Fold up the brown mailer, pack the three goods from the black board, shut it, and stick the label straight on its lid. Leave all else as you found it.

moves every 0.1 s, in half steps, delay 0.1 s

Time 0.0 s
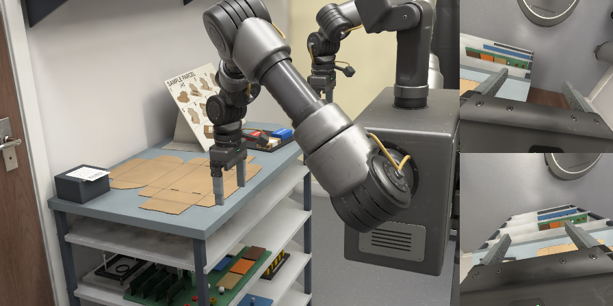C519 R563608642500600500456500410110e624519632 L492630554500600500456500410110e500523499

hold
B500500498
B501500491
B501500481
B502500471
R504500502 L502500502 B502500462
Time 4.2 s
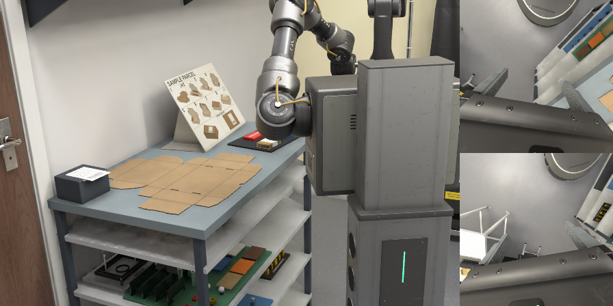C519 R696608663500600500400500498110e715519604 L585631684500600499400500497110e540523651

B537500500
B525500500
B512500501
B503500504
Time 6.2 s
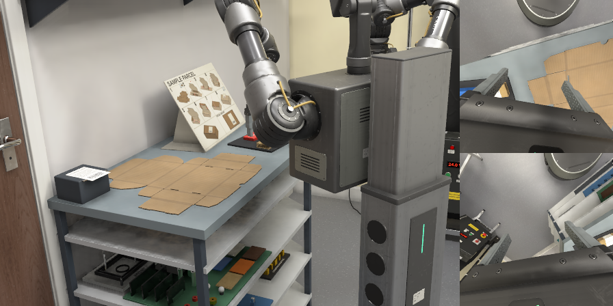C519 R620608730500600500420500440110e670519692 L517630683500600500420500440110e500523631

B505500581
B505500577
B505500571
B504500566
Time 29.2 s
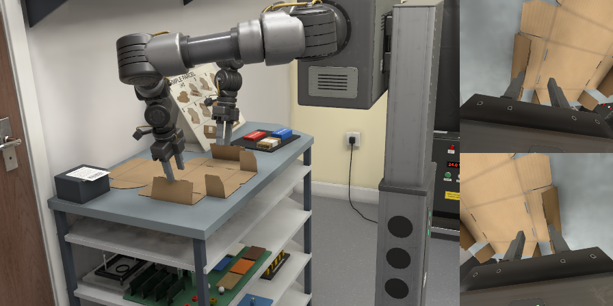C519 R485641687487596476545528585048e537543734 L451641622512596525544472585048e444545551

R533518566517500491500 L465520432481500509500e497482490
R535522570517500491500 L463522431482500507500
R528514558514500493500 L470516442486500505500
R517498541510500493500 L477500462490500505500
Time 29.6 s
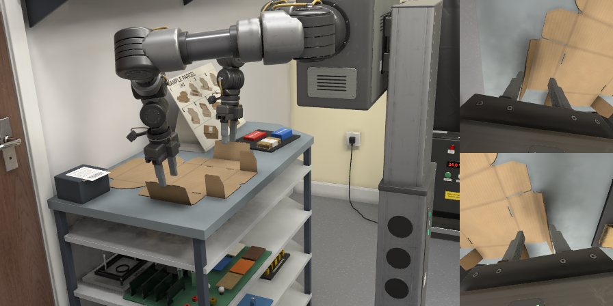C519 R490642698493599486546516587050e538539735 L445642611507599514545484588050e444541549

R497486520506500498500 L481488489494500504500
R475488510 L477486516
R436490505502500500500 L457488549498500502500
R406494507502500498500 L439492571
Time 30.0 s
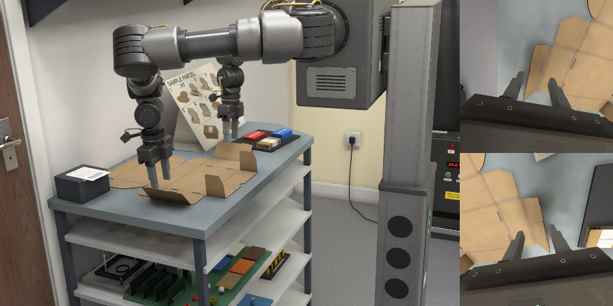C519 R490641703495599491546510588050e537538735 L441641608505599510545489589050e444540550

R392500504504500498500 L434498583496500502500
R398506501504500498500 L438504583496500502500
R424506498504500500500 L456506563496500502500
R452504499504500500500 L473504540
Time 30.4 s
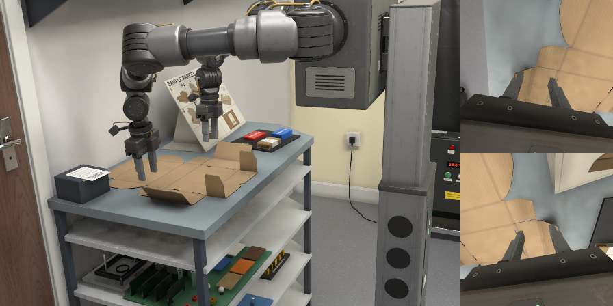C519 R471641704497600492546508588050e524539723 L429641623504600508545491589050e447541568

R478502502 L487502517498500502500
hold
hold
hold
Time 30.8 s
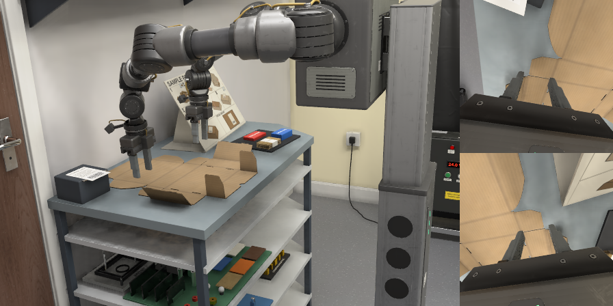C519 R464641704497600494546507588050e519541716 L425641628503600506546493589050e450542577

hold
R500518496 L502520504
R497538492500498502500 L505540508
R499558492 L506558506
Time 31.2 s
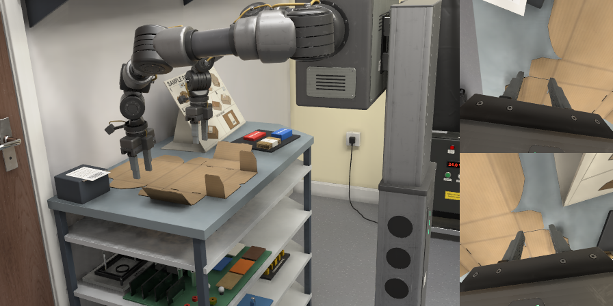C519 R464643704497600494546507588050e519541716 L425643629503600506545493589050e450543577

R498562498 L502562504
R500558498 L502558502
R498546496 L502546504
R498530496500500500500 L502530504
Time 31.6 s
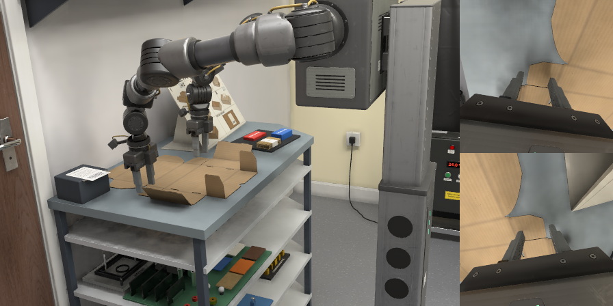C519 R464655703497600494545507589050e518550713 L426655630503600506545493589050e453552581

R500520496 L502520504
R495508492 L503508508
R495504490 L505504510
R495502486 L507502512
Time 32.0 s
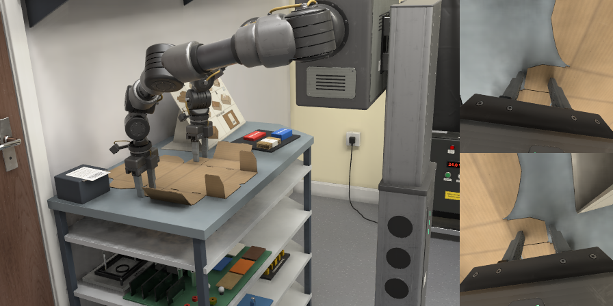C519 R463658702497600494546507589050e517553710 L426658631503600506546493589050e455555583

R495502488 L507500510
R495496488 L505496508
R495488490 L505488508
R495476488 L505476510
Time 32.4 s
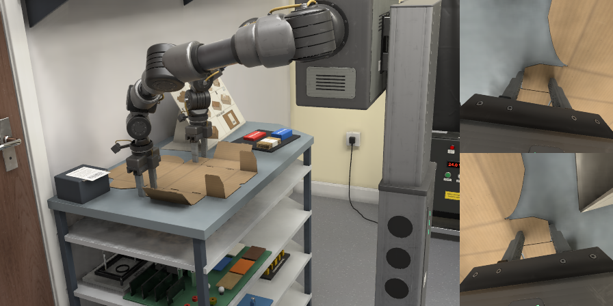C519 R463658701497600495546506589051e516553709 L427658631503600505545494589051e455555584

R493466486 L507466514
R491460483 L509460517
R488460479e496464500 L514460523
R486460471494498502500e494468500 L516460529
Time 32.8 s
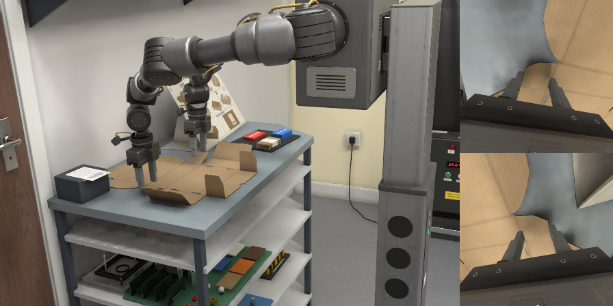C519 R462651700497600495546505589051e516549710 L427651632502600505545495589051e454551583

R483462465492498503500 L519464535508502495500
R481468461488500505500 L521470539512502493500
R481478461484500507500 L521478539515500491500
R479488457483500509500 L523488542517500491500
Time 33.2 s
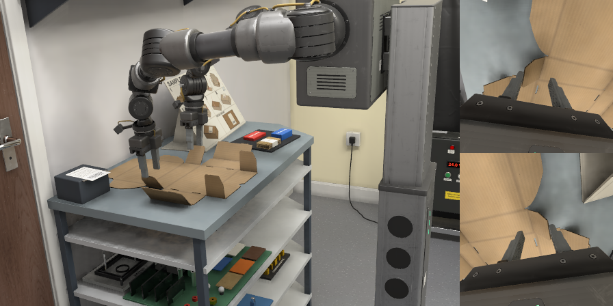C519 R459643695495600492546509588051e515543710 L430643638504600508545491589051e453546584

R476498452479498510500 L526498548521500488500
R474510446477498512500 L530510556523502486500
R472526444473498512500 L530526556525502486500
R474542446473500510500 L528544552525500484500
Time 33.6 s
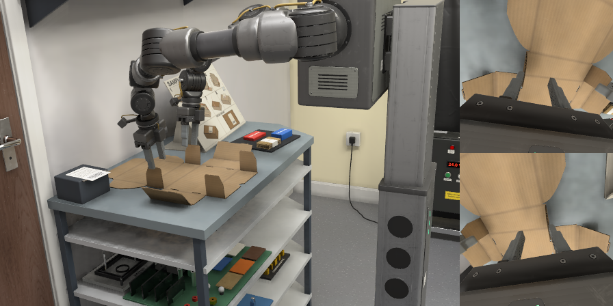C519 R455639686488597480544523587049e516543712 L435639646509597521545477587050e453545582

R479556455473500510500 L523558544525500484500
R486566469477500510500 L514564531521500486500
R480540471479500512500 L510536533521500488500
R493528480485500509500 L513528519518500493500
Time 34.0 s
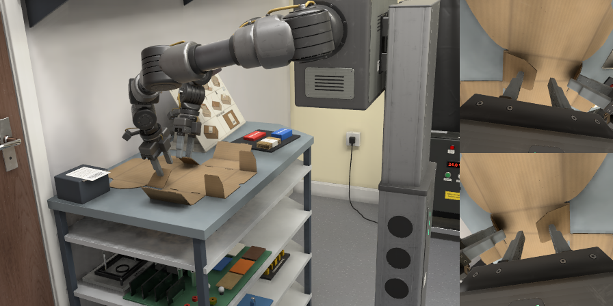C519 R450649677482592464542540582050e518552712 L438649655518592535542461582050e454555581

R499524486488500507500 L511524511514500495500
R500516494 L504516504
R498510498
hold
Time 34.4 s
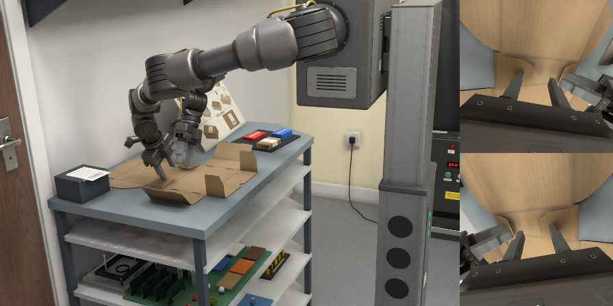C519 R450652675479589459540546579050e519559711 L440652657521589541541454579050e455561581

hold
R498496502 L500498500
R500488504502500500500 L498490496496500500500
R503474512508500497500 L493476488492500503500
R512464521512500493500 L489464481488500507500
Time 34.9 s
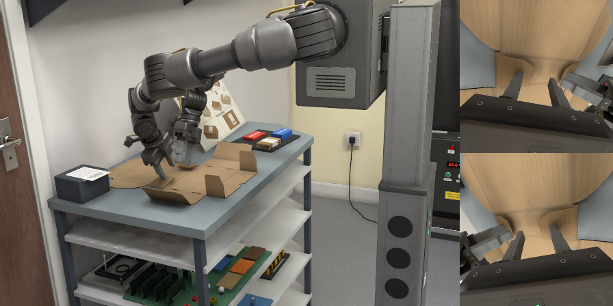C519 R450651676479589460540546579050e519558712 L440651657521589540541455579050e455560581

R518460533519500491500 L483458465483500511500e483446493
R523462544523500488500 L479460453477500512500
R528470554527500486500 L472470444473500514500
R532482558527500486496 L470484442473500512500
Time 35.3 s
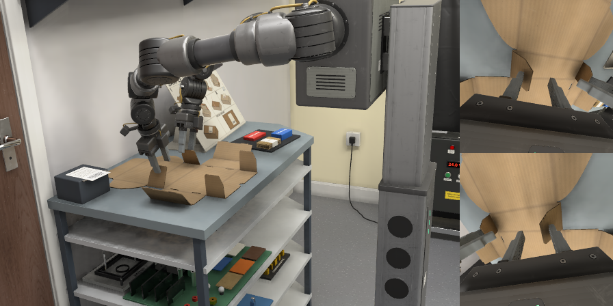C519 R453643683485595472543532584050e518549714 L436643649514595529543468584050e452550580

R539488533523500488500 L477494462481500509500
R547488507521500490490 L487498483488500505496
R569482477524500492500e501464508 L494502498490500503500
R592480463526500498500e505460516 L492502499488500503496
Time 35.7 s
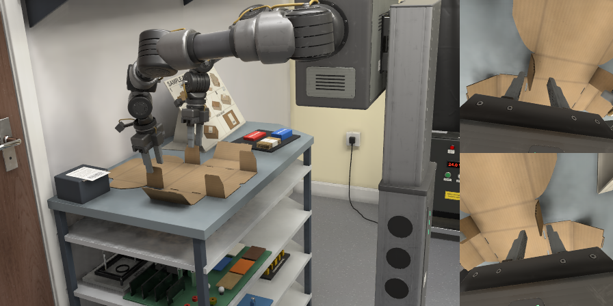C519 R462641688492599487545515588040e518543715 L432642643509598517545481587046e452546581

R607486454525502506500 L490502499486500505500
R613492452521502517497 L488502499486500505497
R614496446520500521500 L486502501484500505500
R612498446518500523500 L486502501486500505500
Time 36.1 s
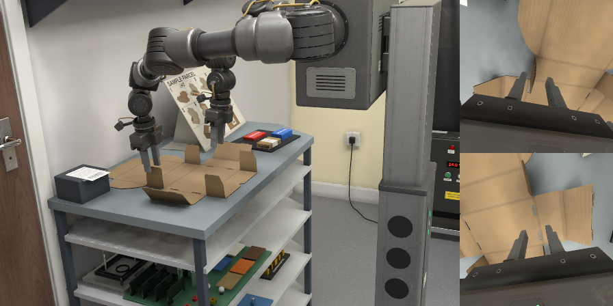C519 R483638679485599504546503589037e521537719 L430643643506599508545490589039e456546589

R606502446518500523500 L490502501488500505500
R597506451516500523500e450520421 L490502499490500505497
R571506461511500517500e450516415 L494502498492500503500
R546504473507500512500e456504423 L496500500
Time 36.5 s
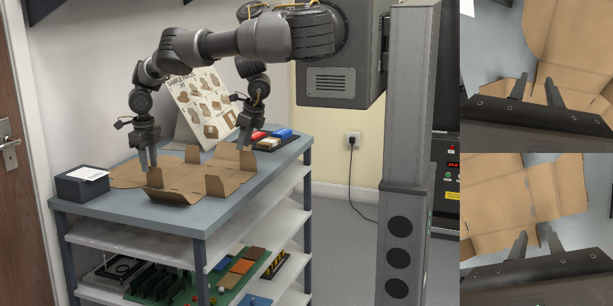C519 R503638669470594515545500589037e516540712 L428643643503600500545498589036e461547598

R521504488e475496454 L498500500
R508502497500500502500
L500500500498500500500
hold
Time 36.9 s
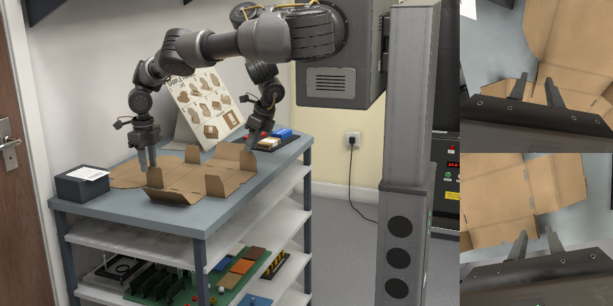C519 R507639667466593516545501589037e510540702 L427643643503600499545499589036e463548600

hold
hold
hold
hold
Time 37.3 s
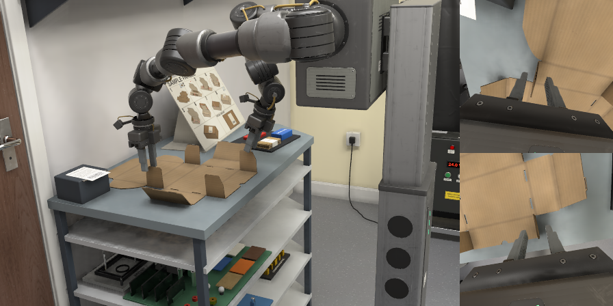C519 R507639667466593516545501589037e510540702 L428643643503600498545500589036e464549601

R500518496502500500497 L502510504500500500497
R498532494502500500487 L503516508500500500488
R498530496 L504516506
R498516500500500500476 L500510502500500502476
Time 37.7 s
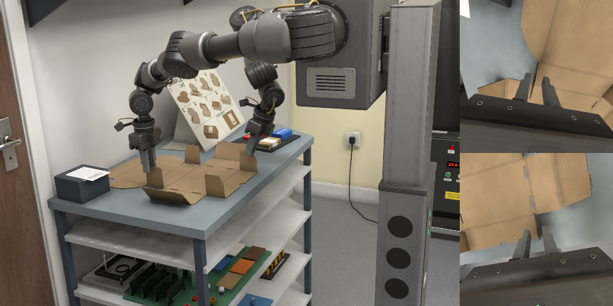C519 R506643666467593517545500589024e510543701 L428645644503600498545500589024e465550602

hold
L500502498
hold
hold
hold
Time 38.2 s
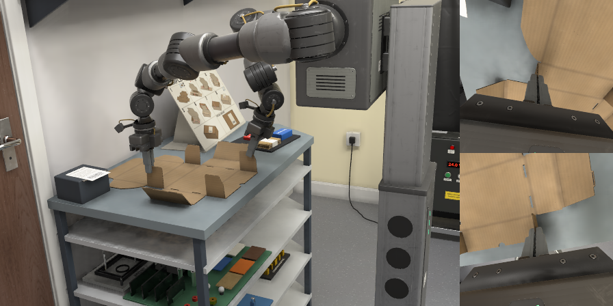C519 R506644666467593517545500589002e510545701 L428646643503600498545500589002e466551602

R496496502495500492500
R490494505491500483500
R485492509486500473500
R481492511482500467500
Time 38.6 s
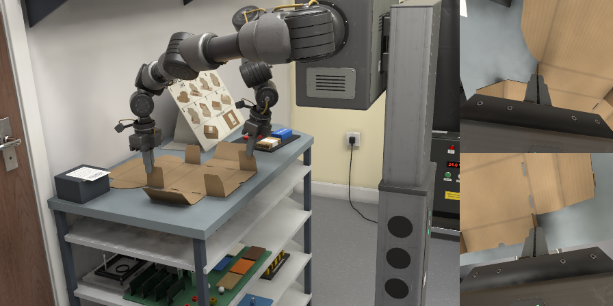C519 R505643667474596514546499589002e513543705 L428646643503600498545500589002e466551602

R479494512479500463500
R477496512479500461500
R473498512479500459500
R473500512479502459500
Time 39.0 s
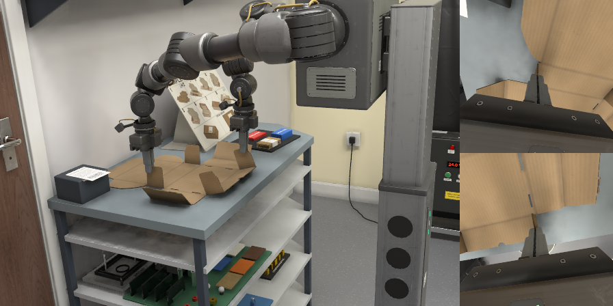C519 R501641669499600501545499589002e519539716 L428646643502600498545501589002e466551602

R473504512479502459500
R475508512479502461500
R473510514481500465500
R471514514486500473500
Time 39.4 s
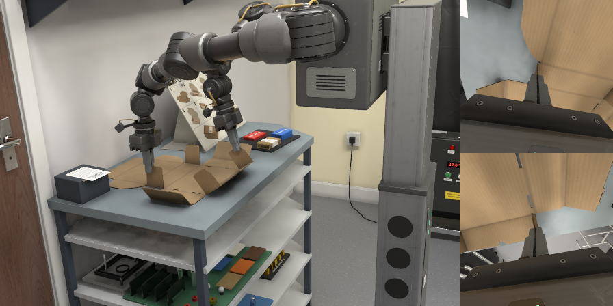C519 R496641671528595486545500589002e518540714 L428646643502600498545501589002e466551602

R467518516493500486500
R463524517500502502500
R461530519507502512500
R463534519509502515500
